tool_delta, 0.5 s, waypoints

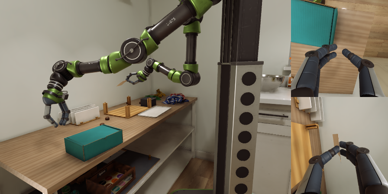R -142 124 1449, -94 23 26, -22 -97 8, 0, tips 0 -7 145, 12 6 146, -12 6 146. L -387 244 757, 11 99 -7, -53 0 -85, 12, tips 0 15 146, 12 -14 147, -12 -14 146. Base. Camera 407, -1 18 98, 100 3 0

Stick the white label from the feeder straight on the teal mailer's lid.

R626489509501501500501t500509495i500493497m500493497 L500500500500500500501t500500500i500500500m500500500 B500500500
